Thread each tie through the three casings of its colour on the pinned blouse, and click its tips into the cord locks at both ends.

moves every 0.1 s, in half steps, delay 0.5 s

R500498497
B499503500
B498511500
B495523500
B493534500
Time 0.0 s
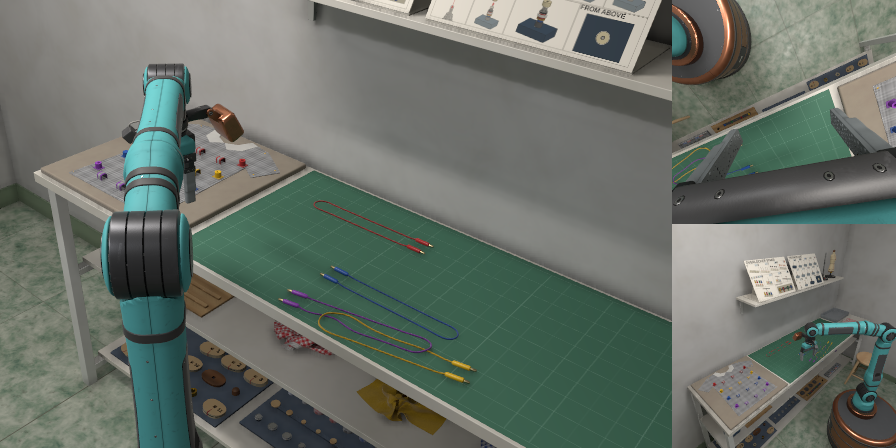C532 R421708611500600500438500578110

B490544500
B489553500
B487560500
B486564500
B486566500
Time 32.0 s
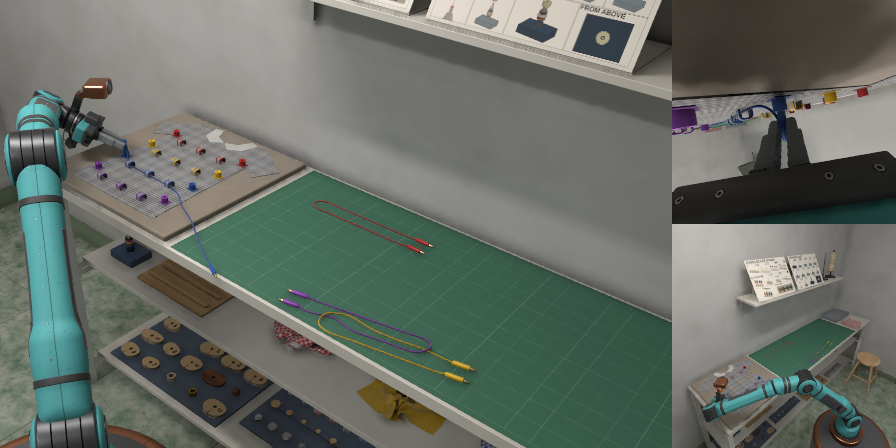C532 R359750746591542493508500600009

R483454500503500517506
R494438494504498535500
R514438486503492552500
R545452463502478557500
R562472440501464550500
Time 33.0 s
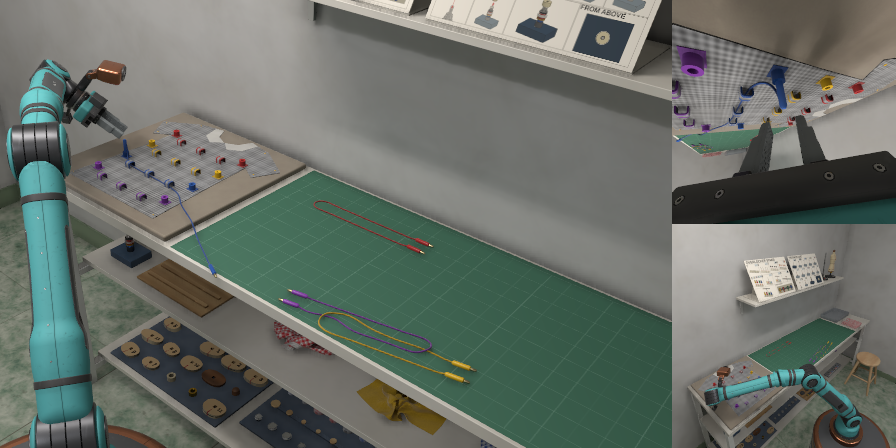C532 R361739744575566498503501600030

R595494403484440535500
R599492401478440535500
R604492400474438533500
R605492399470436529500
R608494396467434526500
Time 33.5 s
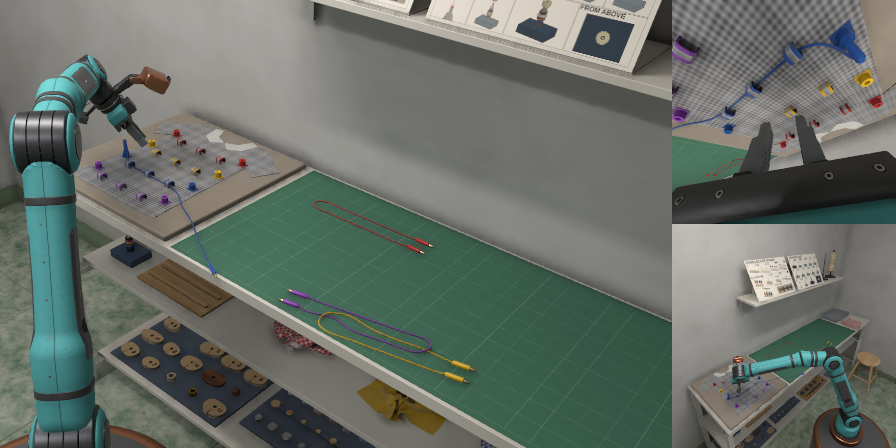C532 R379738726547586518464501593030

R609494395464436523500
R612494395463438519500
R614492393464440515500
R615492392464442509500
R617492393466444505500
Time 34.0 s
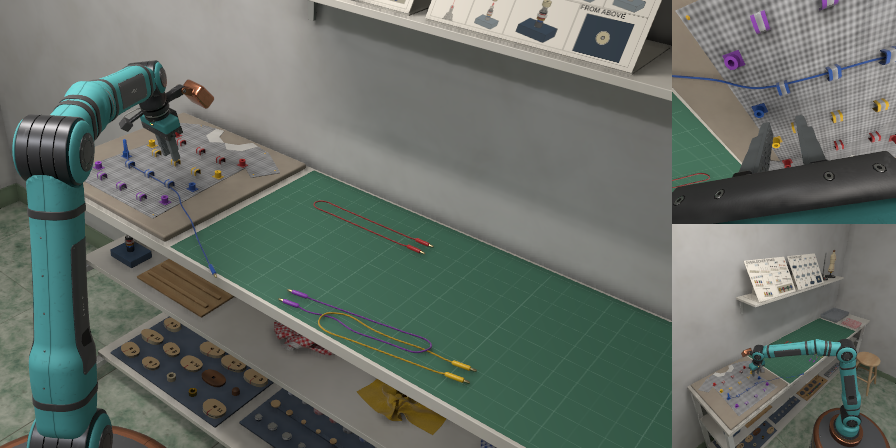C532 R402737704514598515424500565030

R617492393466446502500
R618492395466446499500
R617494393466446497500
R611502399469452494500
R602512407473458492500
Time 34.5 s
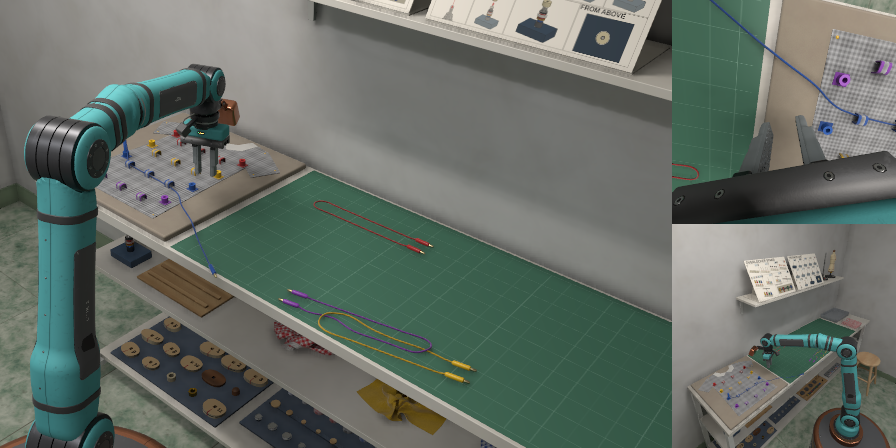C532 R428737680497600490403500522030

R582524427482472493500
R558530447489484494500
R532524469
R514512486
hold
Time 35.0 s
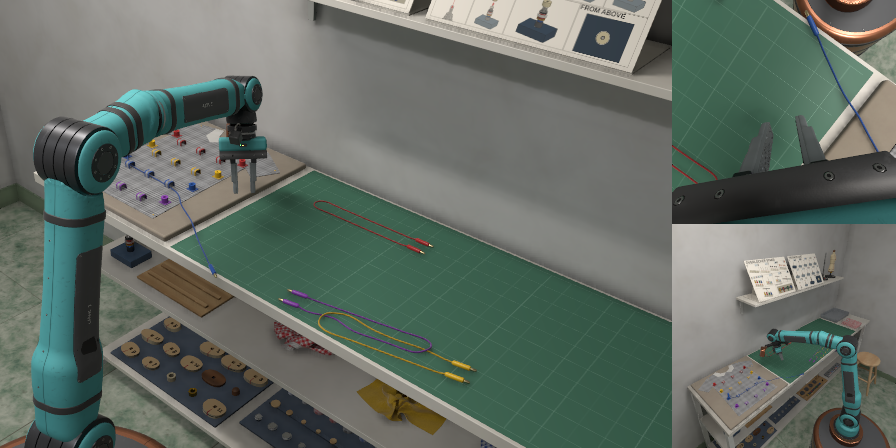C532 R454736657506594467402499481030

hold
hold
R482498481500498500500
R462500464501496501500
R437502438503496500500
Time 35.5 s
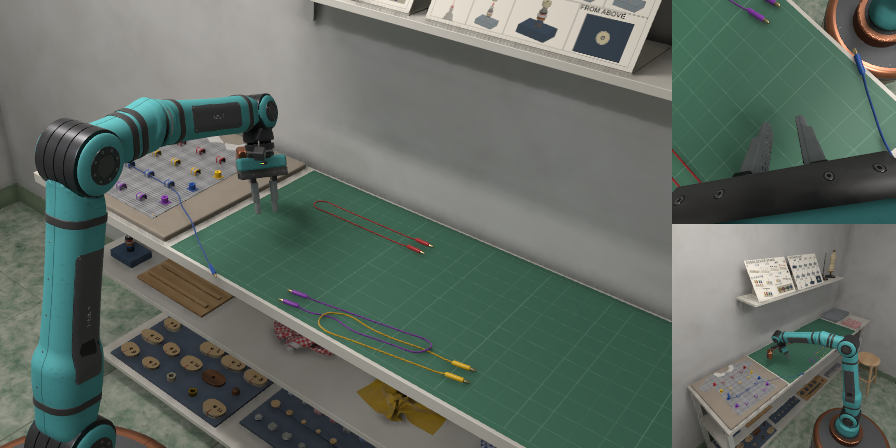C532 R466742646513591460405500468030

R419504422504494501500
R408508411504494501500
R407514409504494501500
R412530415503494500500
R424544426501496501500
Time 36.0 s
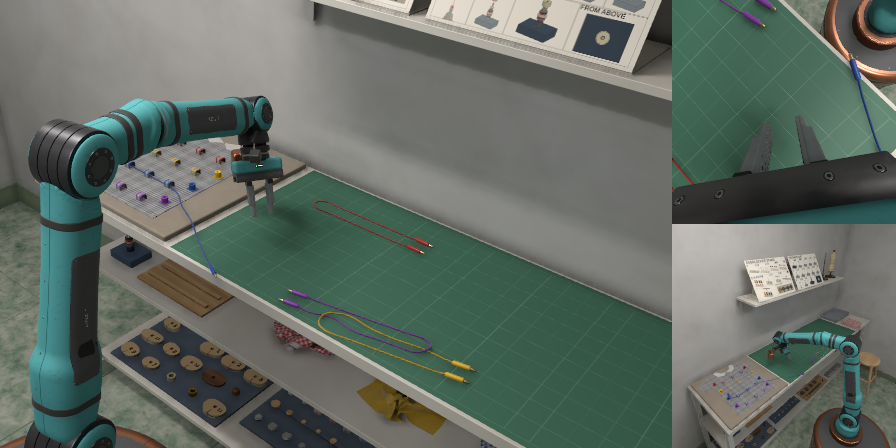C532 R462742643514591460406500467030

R444550445501498501500
R462546464
R482530481
R492512491
hold
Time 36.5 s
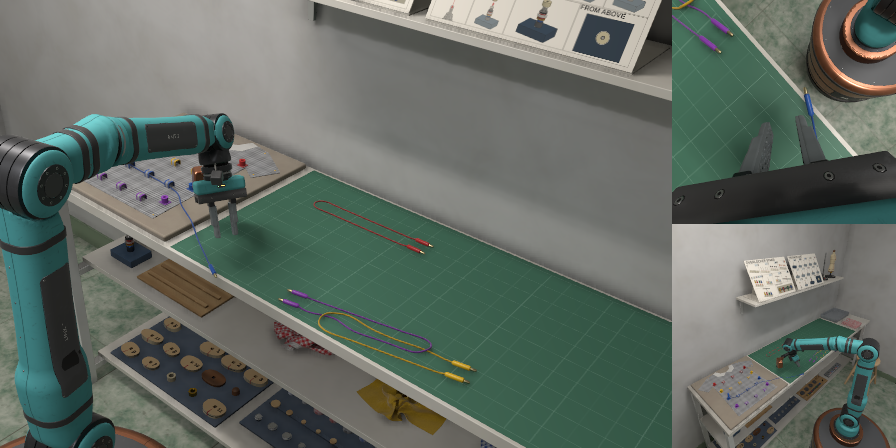C532 R443746624516592464407501462030

hold
R499514499500498500500
R500530497
R500538497500496500500
R501536499
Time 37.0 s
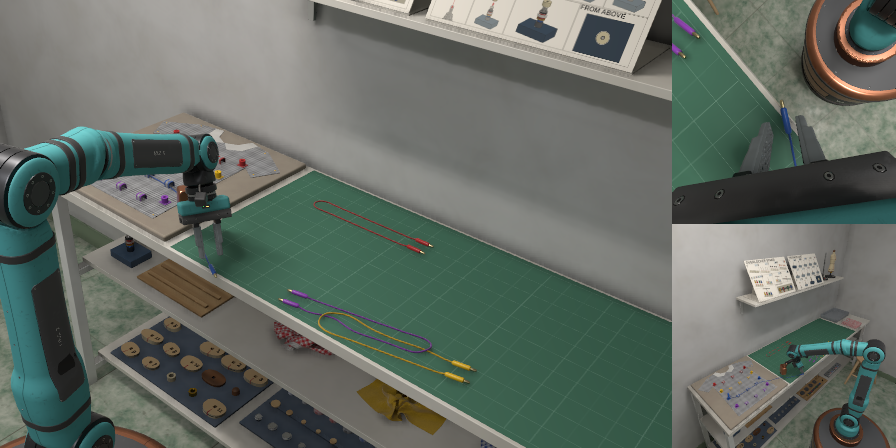C532 R436754618515592464408500462030

R500528497
R500520497
hold
R499502499
hold
R499500499500500500470
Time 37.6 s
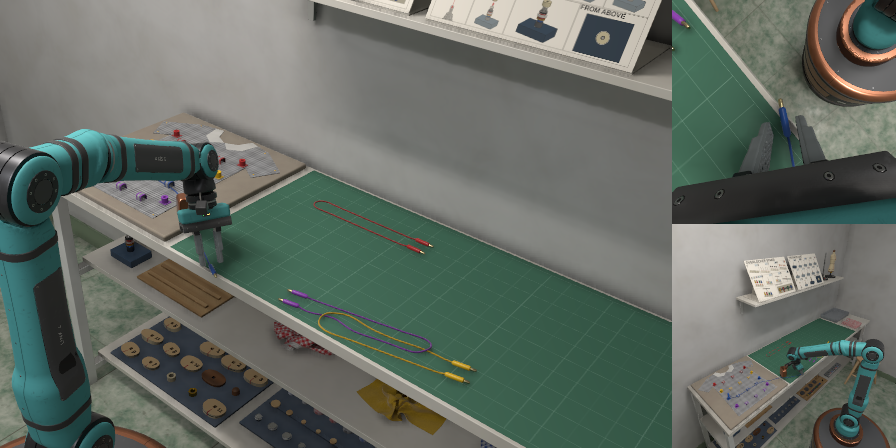C532 R436760618516592464408500460030

hold
hold
hold
hold
hold
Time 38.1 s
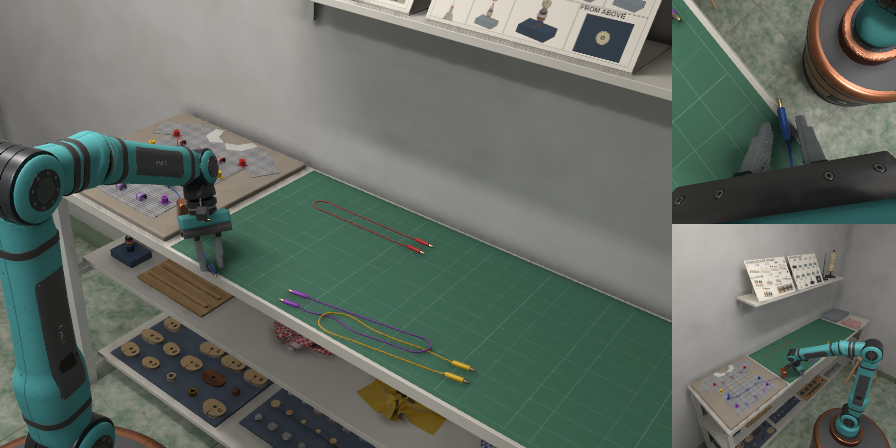C532 R436763617516592464408500460029

R500476500508500503500
R498452507515498507500
R490430532529496513500
R478430566542494518500
R467444601550494524500
R462458622556492526500
R459470634557490528500
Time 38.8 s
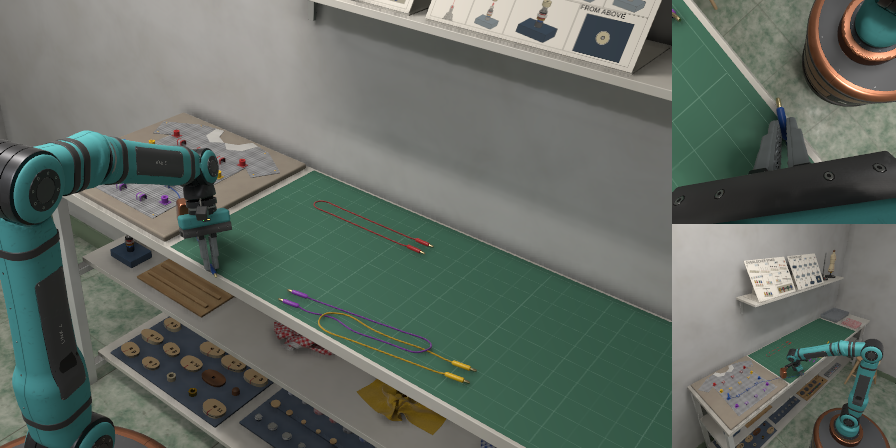C532 R436762618515592465408500460009

R458474635557490528500
R459474634557490531500
R461474632557490531500
R462476631556492532500
R464476629556492532500
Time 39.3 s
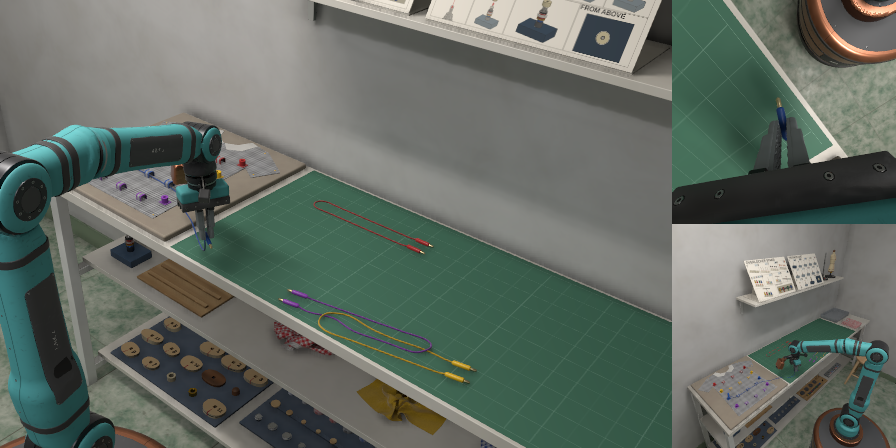C532 R431749634502600495410500456009

R464478629556490535500
R465480628556490535500
R468484625555492534500
R470488615552492533500
R477500594548494532500
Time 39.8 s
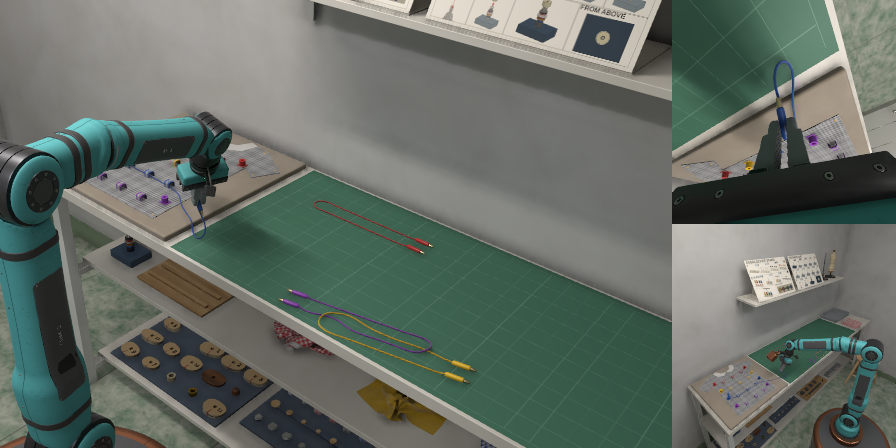C532 R422744664478591536414500449009

R483510569541496528500
R491520539527500519500
R494524517515500510500
R499516504
R499508499501500501500
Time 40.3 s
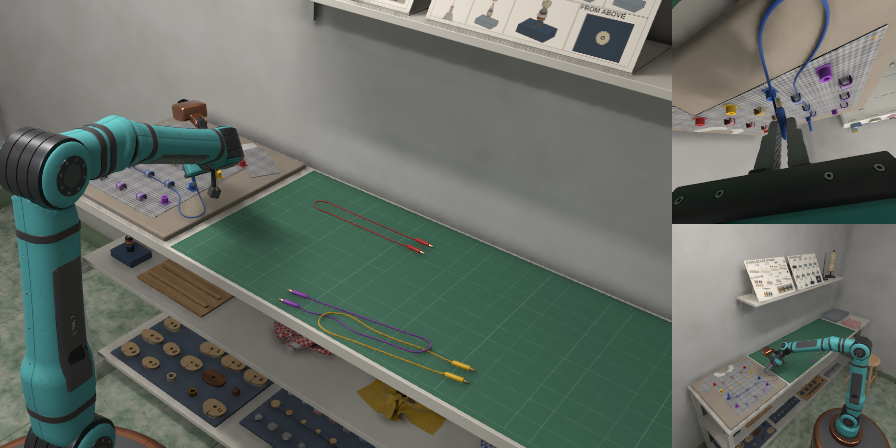C532 R414740692454560566418500443009

R500500497
hold
hold
R500502500
R500508500
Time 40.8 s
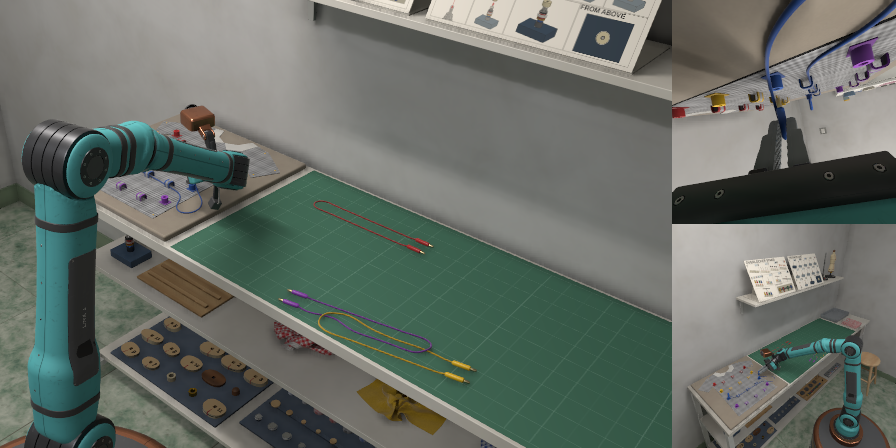C532 R412744702447539575419501442009

R500514500
R499516499
R499518499
R500520497
R501522499
R501524499
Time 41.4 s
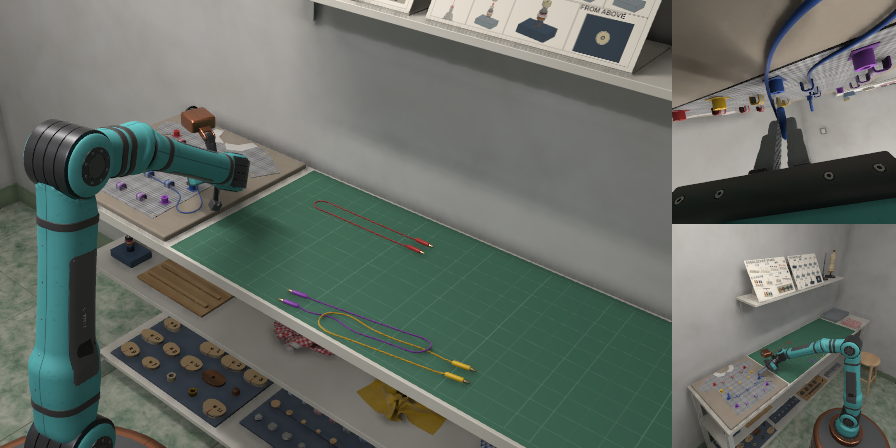C532 R412745702446540575419500442009

R500520500
hold
R500514500
hold
hold
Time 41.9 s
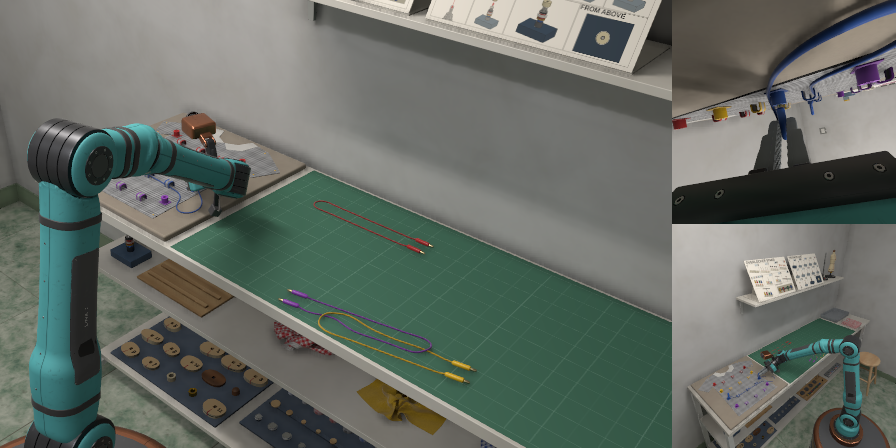C532 R412749702446538575419500442009

R500504500
R500496500
R500494500
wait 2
R501496499501500499515
R500492497
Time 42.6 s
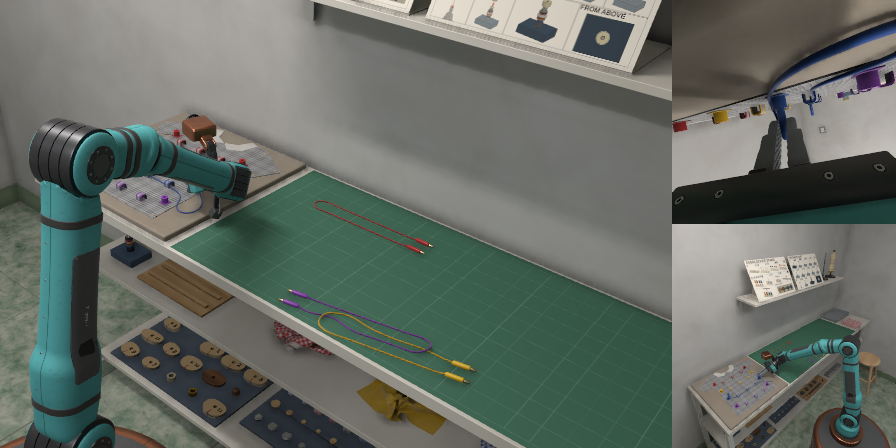C532 R412750702446538575419500441009

R506474492496500496500
R506450486489500491506
R504434490475500483500
R503436492462500472500
R517452472457496467500
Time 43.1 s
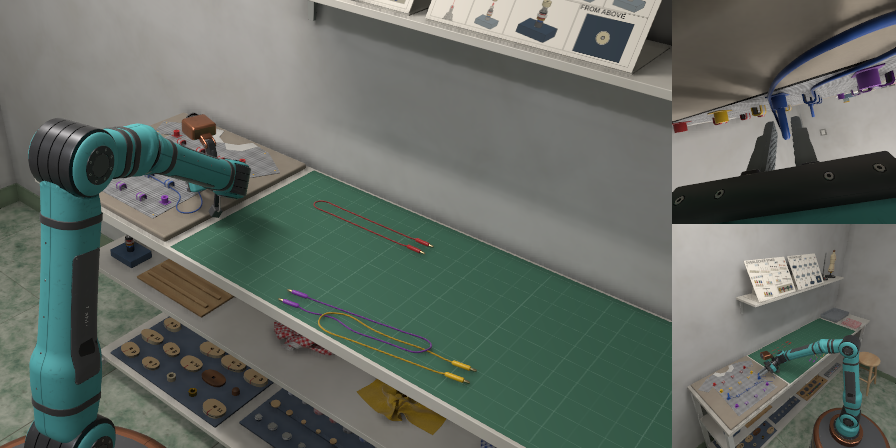C532 R412750702446539574419500441024

R542470440458492468500
R565488406465488472500
R578500388472486477500
R581506377476484478500
R583510376478484480500
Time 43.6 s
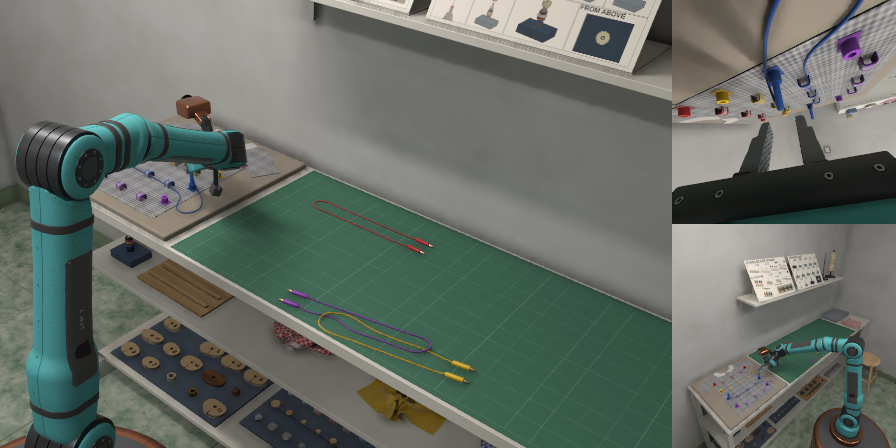C532 R413739701452558566419500441030

R583510376479484481500
R583510376479484481500
R583510376478484480500
R581510377479484478500
R581510377479482478500
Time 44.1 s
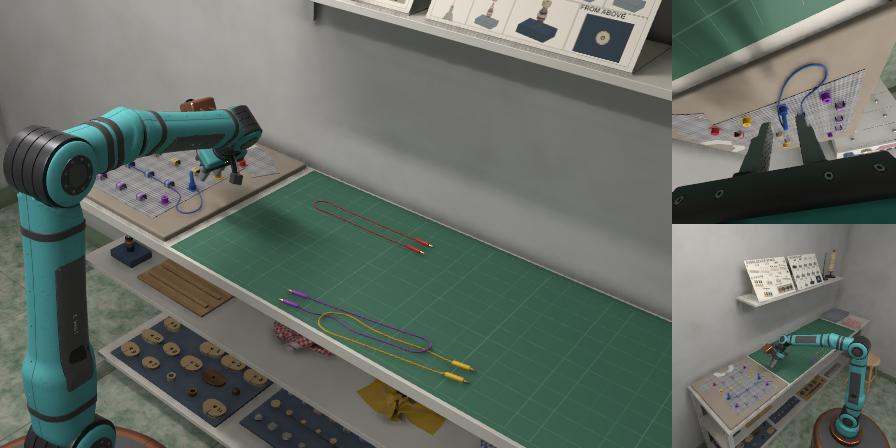C532 R428738679461580545425501433030

R580510376481482480500
R583512376482484478500
R583512376482484478500
R583510376482484476500
R581510377482484476500
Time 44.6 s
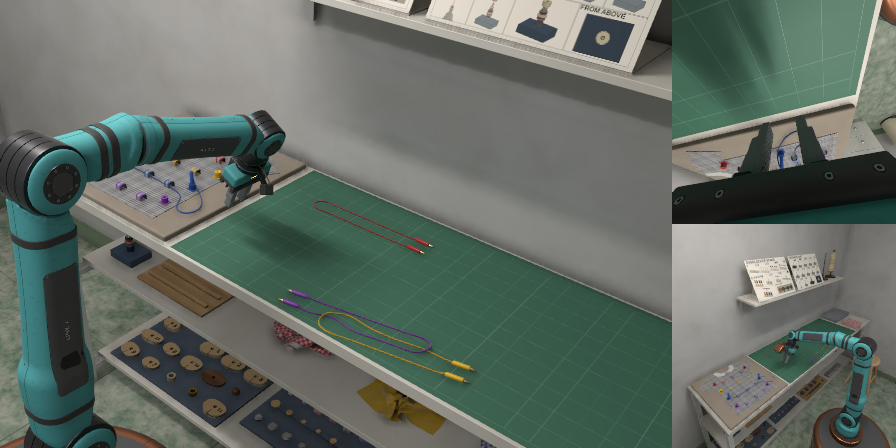C532 R447740652470591527434501425030

R581512377482484476500
R579516380483484477500
R573530388486486480500
R564546402490490484500
R547556427493494490500
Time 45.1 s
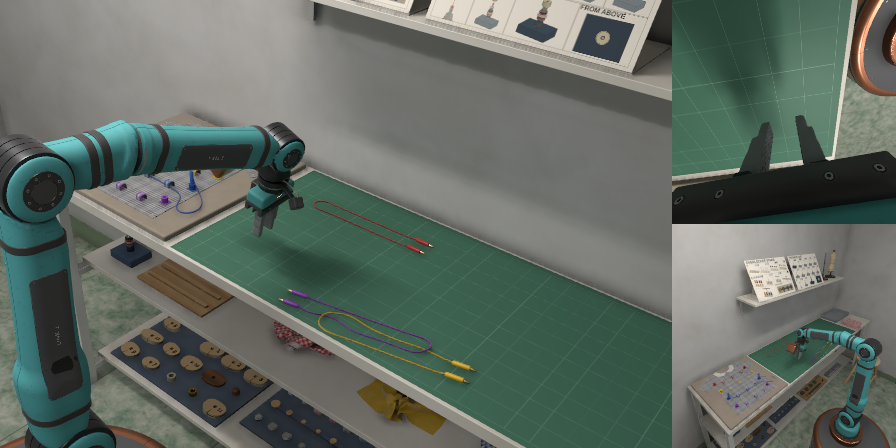C532 R467743625484598512444501417030

R531554451497496494500
R515536475
hold
hold
hold
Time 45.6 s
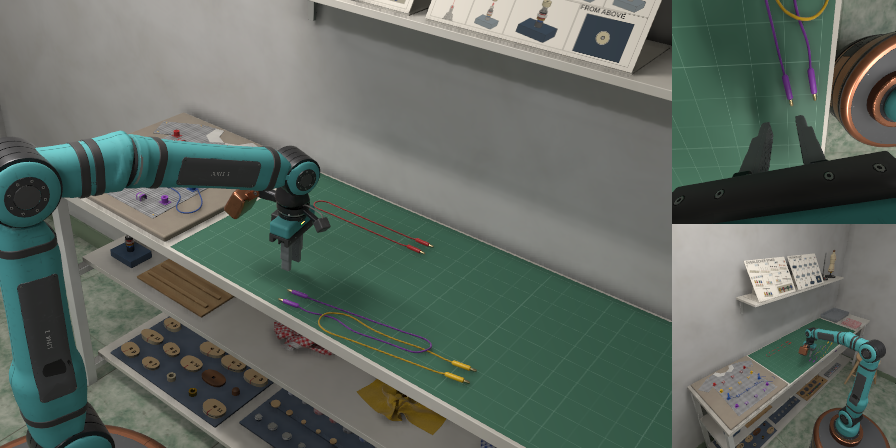C532 R483749601499600501452500412030

hold
hold
R497500500
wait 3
R500514500500500500492
R500528500
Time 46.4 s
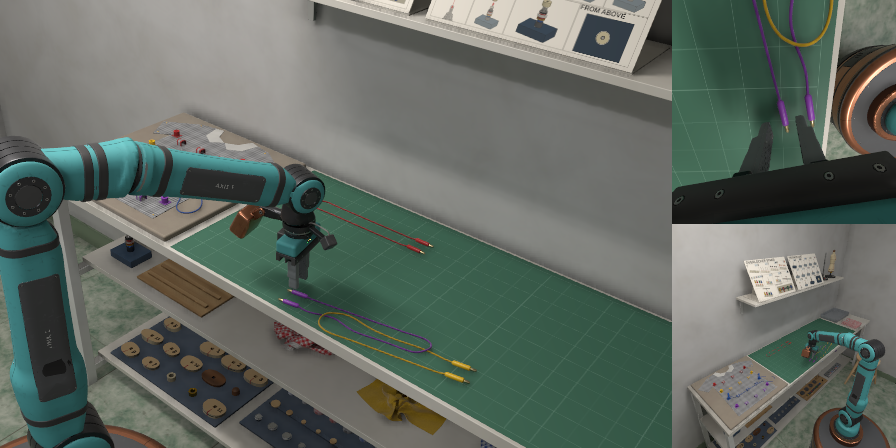C532 R486755596500600500453500412030

R501538499
R501536499
R499526499
R500518500
hold
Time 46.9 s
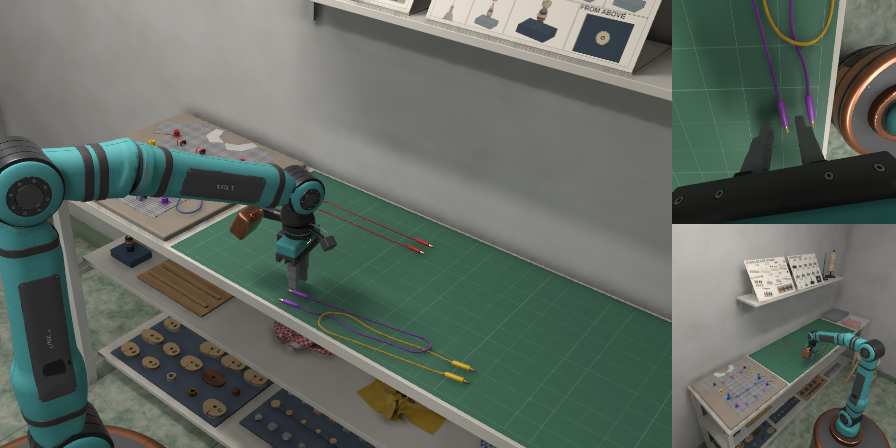C532 R486757596500600500453500411022

R499502499
hold
R499498499500500500478
hold
hold
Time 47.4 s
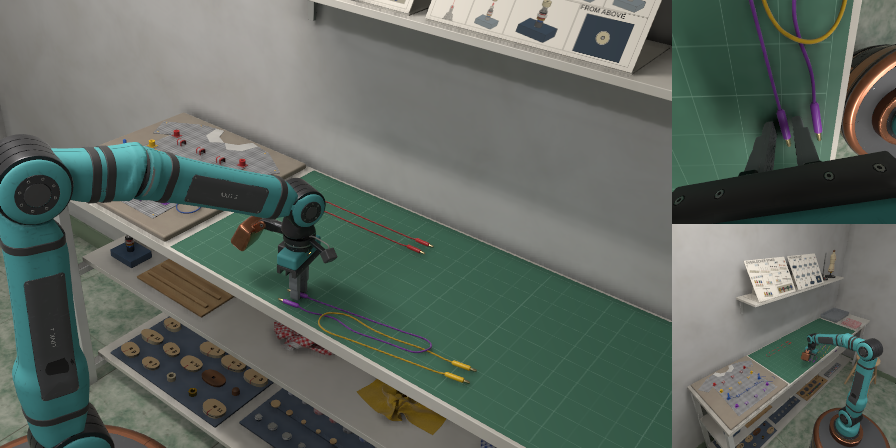C532 R487764596500600500453500411022

hold
hold
hold
R503472497500506500500
R509442494500512500500
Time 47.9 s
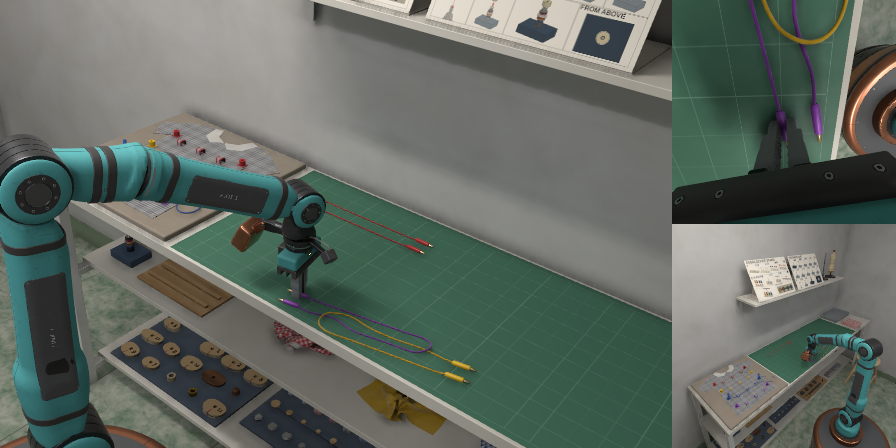C532 R487764596500600500453500411009

R520410489500522500500
R533394485500532500500
R560392476500548500500
R586400465500562500500
R607412458500572500500
R618420453499576499500
R623426448499578499500
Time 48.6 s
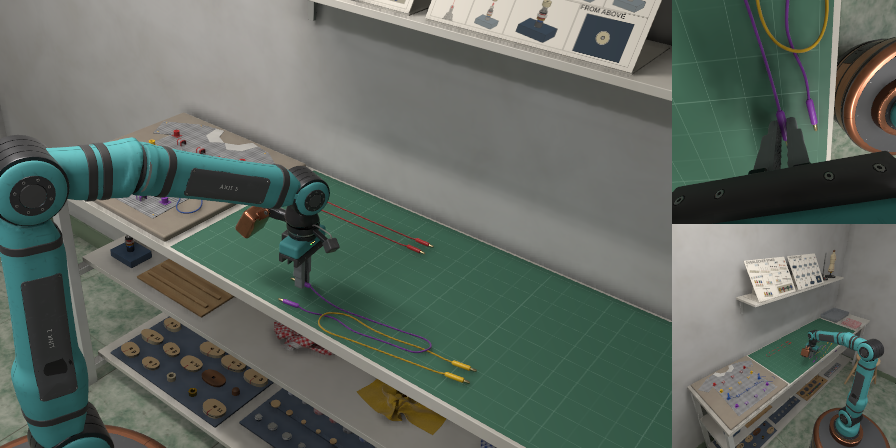C532 R489753595500600500446500416009

R623430446499580499500
R623438440499580499500
R624446433499582499500
R626462423499580499500
R625474416499580499500
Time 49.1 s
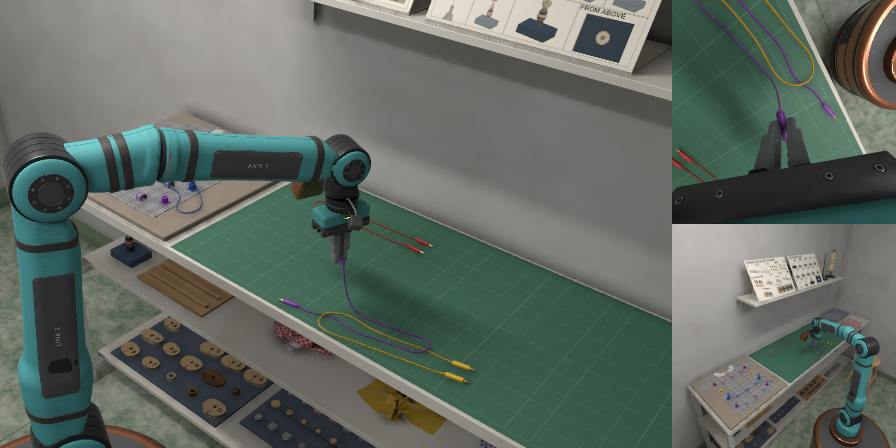C532 R510732587499600500411500453009

R622486410499578499500
R619492407499578499500
R618496406499576499500
R618498406499576499500
R618498406499576499500
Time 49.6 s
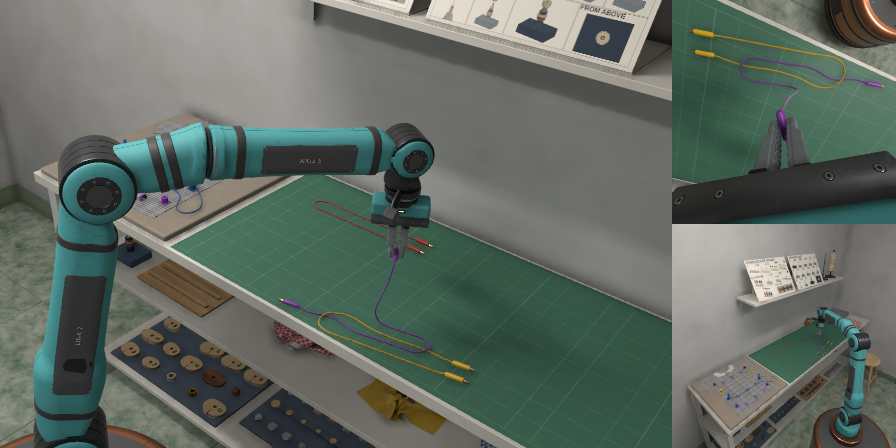C532 R539720573499600501401499515009

R618498406497578500500
R618498406497578500500
R619500405499576499500
R618500403499576499500
R616500405499576499500
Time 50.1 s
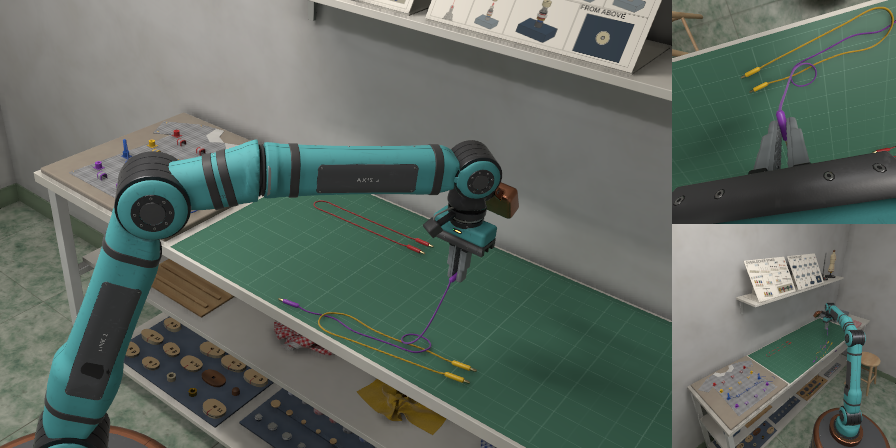C532 R566719552500600501428499569009

R612510409497572500500
R605524416499566499500
R592548428500554500500
R575568439500540500500
R557582456500526500500
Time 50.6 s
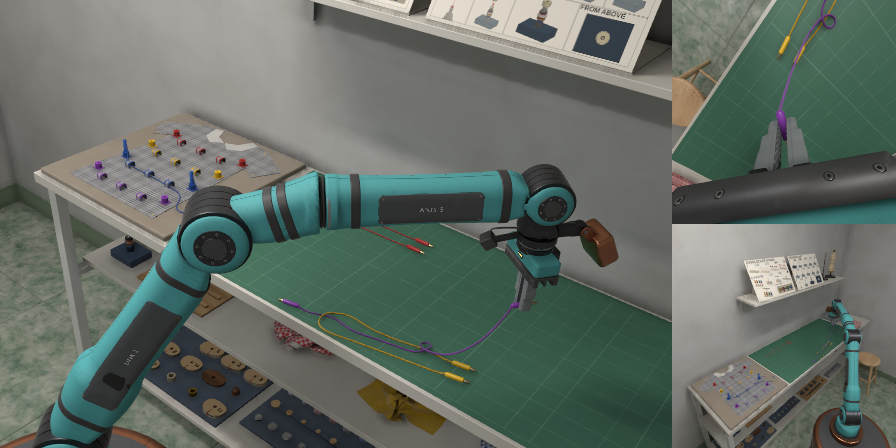C532 R593719531500600501480499598009

R544588465499518499500
R534584472499514499500
R529584475499510499500
R523578481500506500500
R519574485500504500500
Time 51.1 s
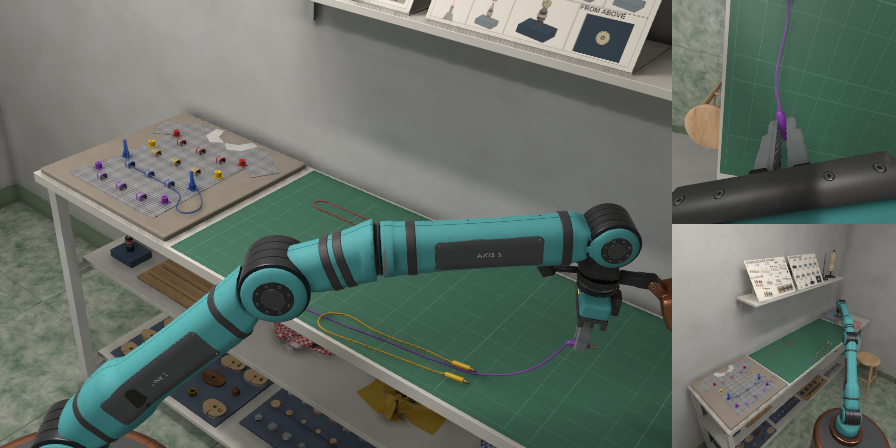C532 R615728514500600501524499597009

R516570488
R513568488
R510560490
R509554492
R504534496
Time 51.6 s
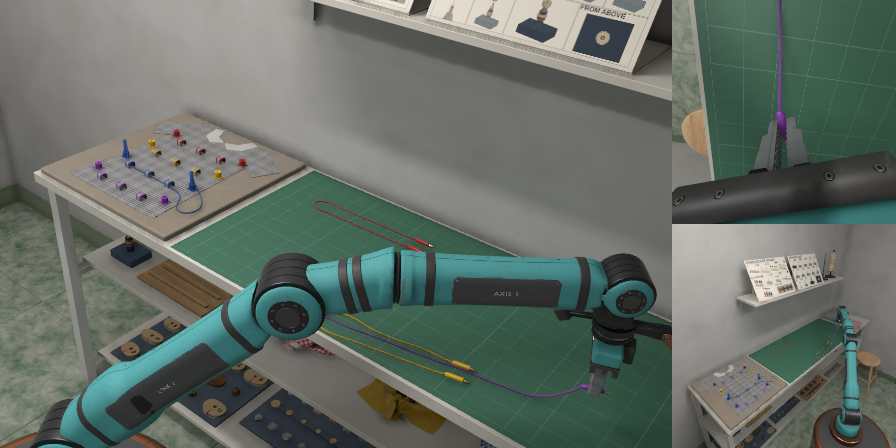C532 R623748508500600500533500595009

hold
hold
hold
hold
hold
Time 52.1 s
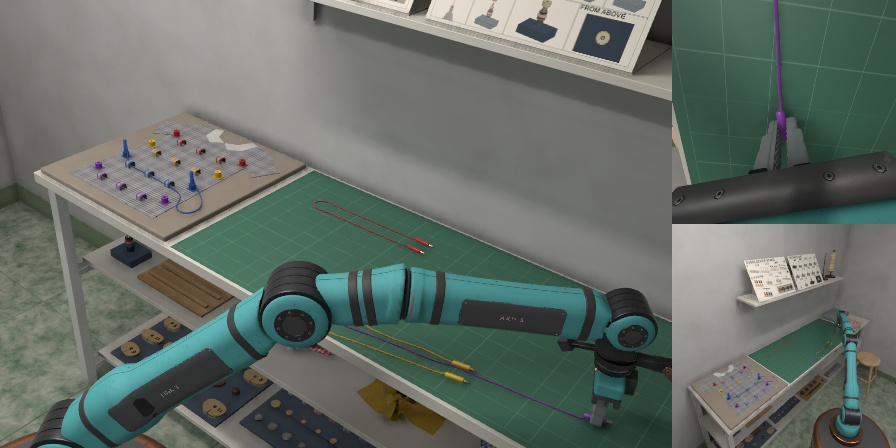C532 R626763506500600500533500594009

R497494500
hold
hold
hold
R497496500500500500513
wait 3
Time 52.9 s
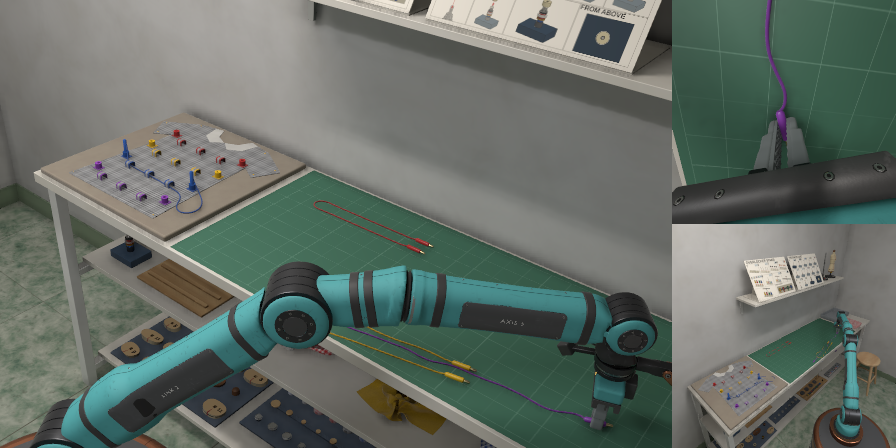C532 R626764505500600500533500594009

R496492501
R496468501
R491442503499494499508
R474436511499468499500
R453450520500440500500
R436470529500418500500
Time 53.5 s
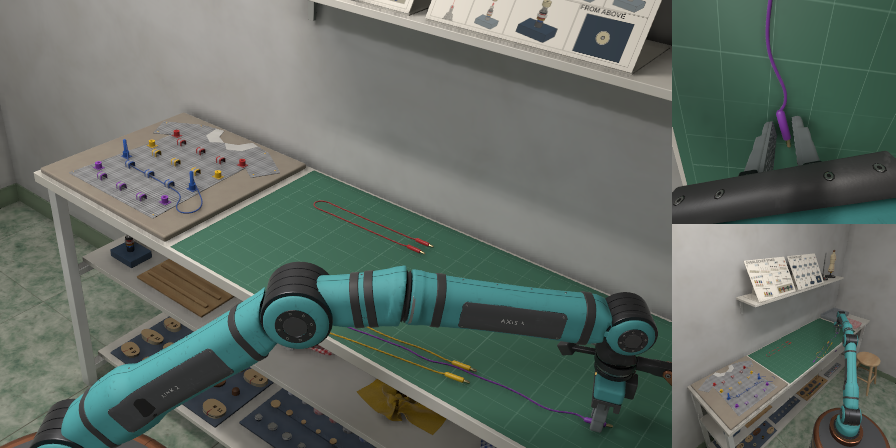C532 R626763505500600500533500594022

R430482531500410500500
R429490533500406500500
R429492533500406500500
R429492533501406499500
R429492533501408499500
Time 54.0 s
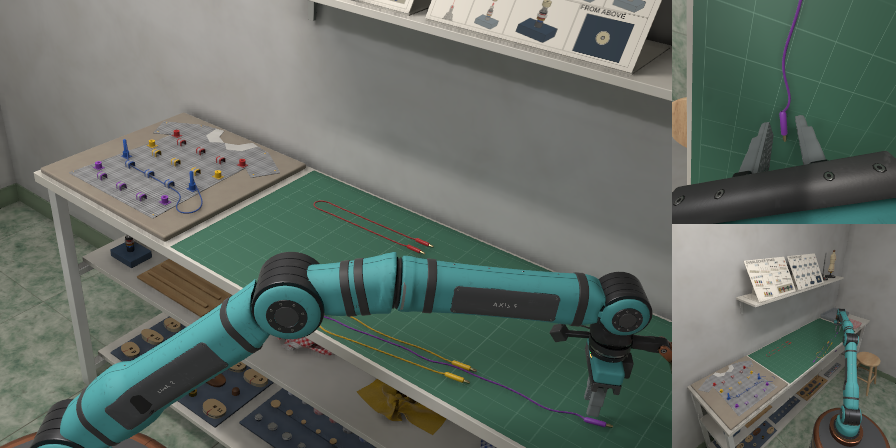C532 R621754508500600500510500599030

R429492533501408501500
R429492533501406501500
R429492533501406501500
R427492534500406500500
R429492533500408500500
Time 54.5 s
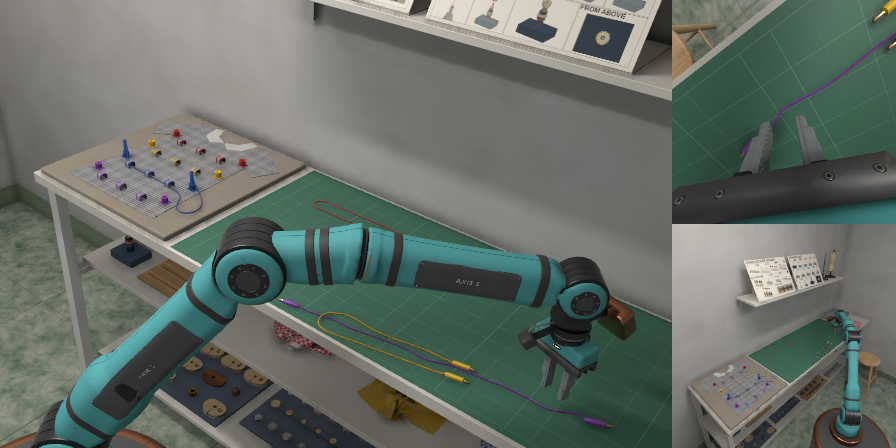C532 R605752515500600500441501580030

R427492531500408500500
R427492531500408500500
R429492533500406500500
R429492533500406500500
R429496533500406503500
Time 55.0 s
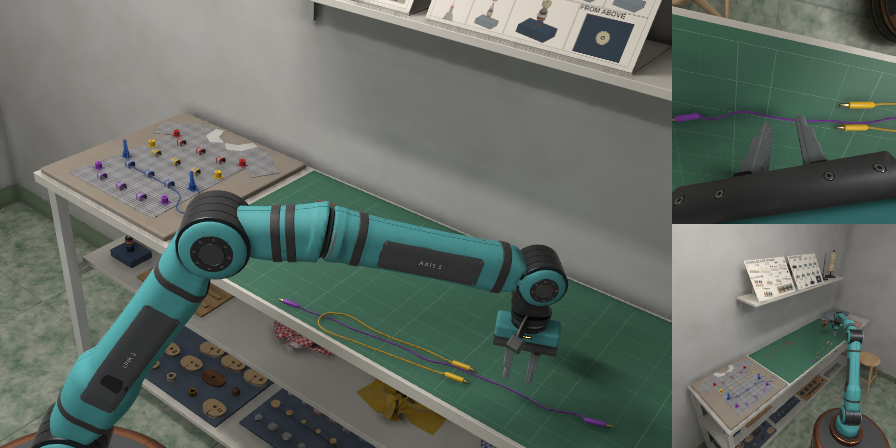C532 R590752522500600500402500519030

R426502533500410503500
R427510534499416501500
R434520530500434500500
R447522523500454500500
R469516514501476501500
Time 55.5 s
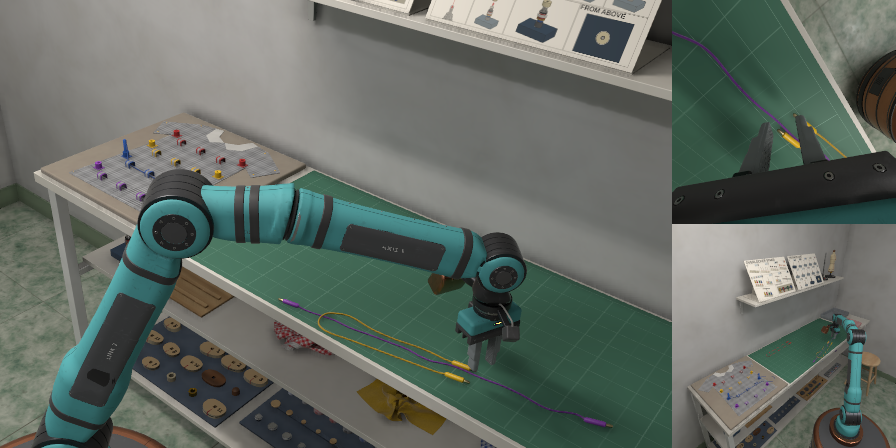C532 R574751529501600500415501448030

hold
R496500501
hold
hold
R499512499500502500492
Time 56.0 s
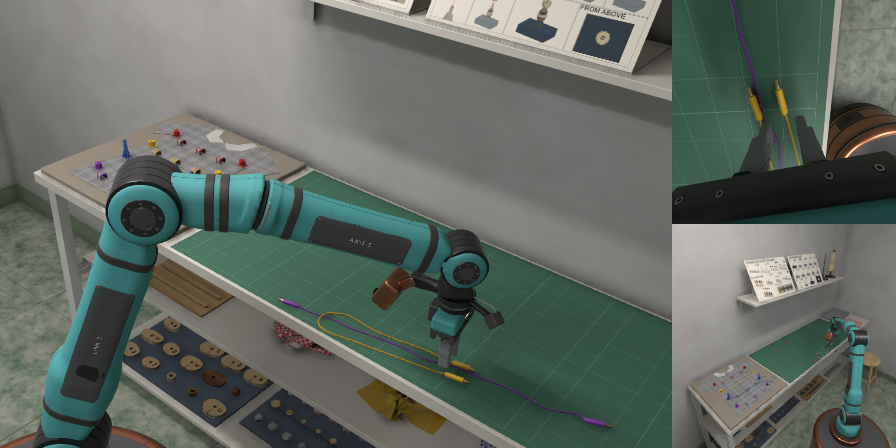C532 R560754536501600500454500411030

R500528497
R501538496
R503536497
R500526497
R499518499
R499508499499502499500
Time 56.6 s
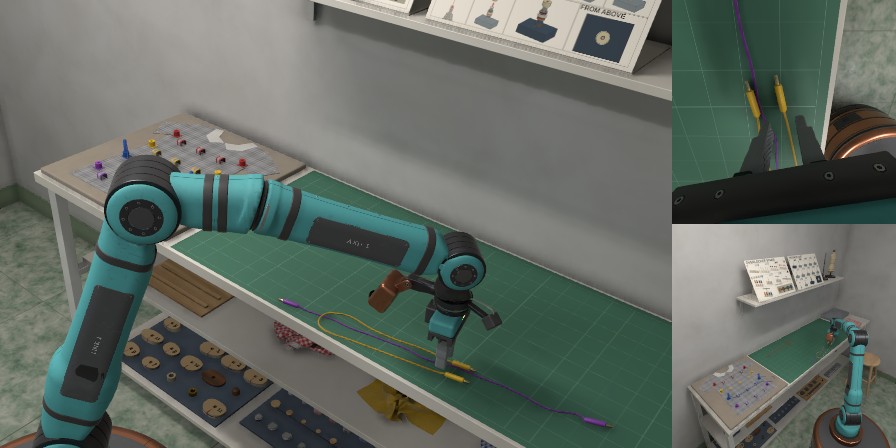C532 R559756536500600500455500411022

hold
hold
hold
R497498500500500500478
hold
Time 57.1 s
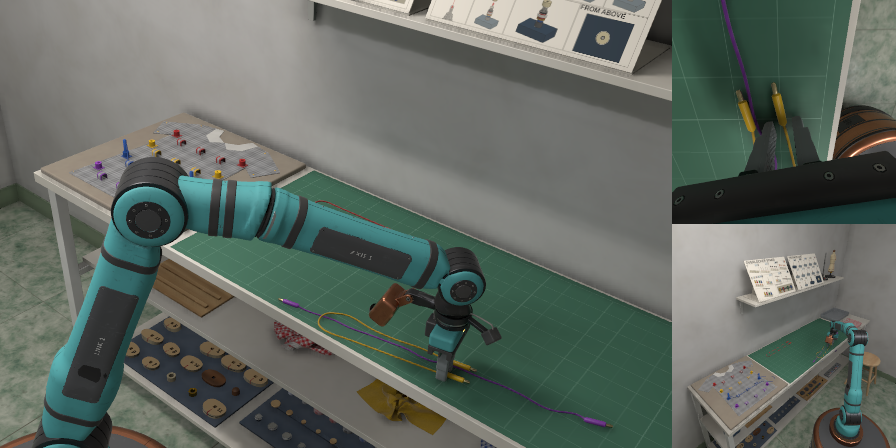C532 R560763535500600500455500411022

hold
hold
hold
hold
R497472503500506500500
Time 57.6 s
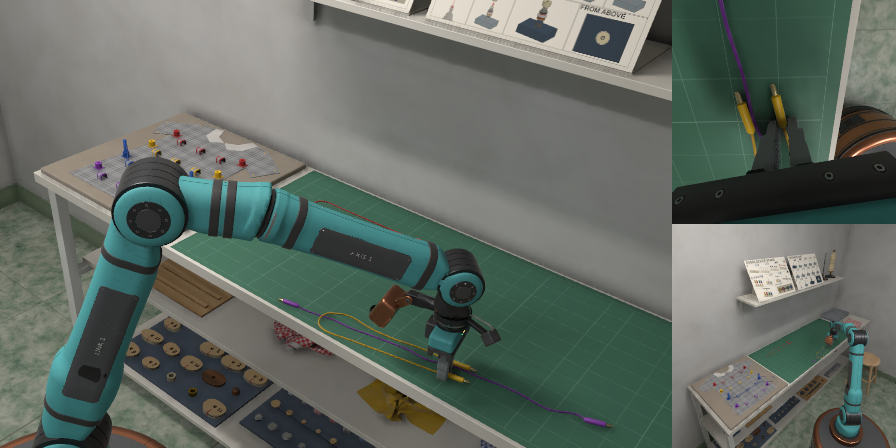C532 R560764535500600500454500411009

R493442507500512500500
R486406514500524500500
R476390524500534500500
R457390542500552500500
R437398561501570499500
R418410576501584499500
R409418585500588500500
R405424589500590500500
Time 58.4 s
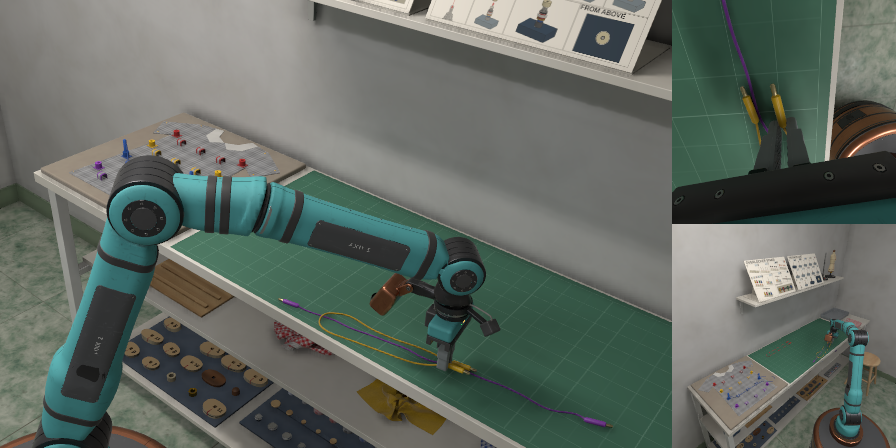C532 R559756536500600500448500415009

R404430590500592500500
R402438594501592499500
R401448599503592500500
R399462606503592500500
R398474610501590501500
